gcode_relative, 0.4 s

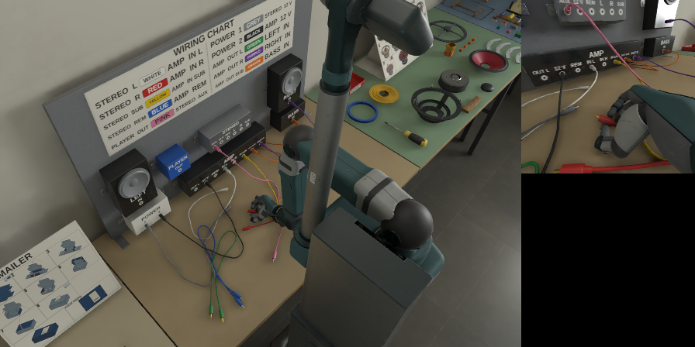R 48 524 -1, -50 52 -70, 72 69 0, 10, tips 17 29 107, 18 65 108, 6 43 73. Base. Camera -557 -165 1326, 44 46 -77, 72 -69 0

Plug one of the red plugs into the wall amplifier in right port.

G91 G1 X0.0 Y0.0 Z-0.6 A0.0 B0.0 C0.0 S3.2
M100 (thumb) 0.6 5.1 -0.2
M100 (index) 0.0 -5.0 -0.3
